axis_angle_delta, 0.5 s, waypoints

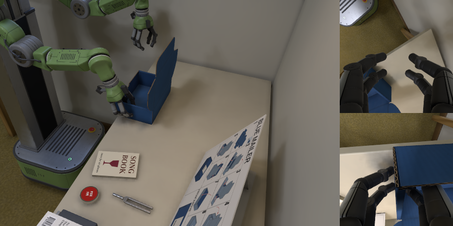R 551 -176 29, 37 6 -93, 1 100 7, 3, tips 18 -9 145, 18 10 145, -18 11 146, -18 -8 145. L 480 202 135, 9 -1 -100, 56 83 5, 40, tips 18 30 146, 18 -26 146, -18 -27 146, -18 26 146. Base. Camera 922 -951 802, -18 72 -67, 95 30 6

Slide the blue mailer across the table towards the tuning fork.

right position: 4.6 -7.0 0.0; rotation: 0.05 -0.14 0.99 2.0; gripper: 0.0; thumb: 0.0 2.0 -1.1; index: 0.0 -2.8 -1.6; middle: 0.0 -3.2 -1.8; ring: 0.0 2.9 -1.7
left position: 0.1 -0.1 -0.1; rotation: 0.65 0.75 0.11 0.5; gripper: 4.0; thumb: 0.0 -0.2 0.0; index: 0.0 -0.2 0.0; middle: 0.0 -0.1 0.0; ring: 0.0 0.2 0.0
base: 0.0 0.0 0.0
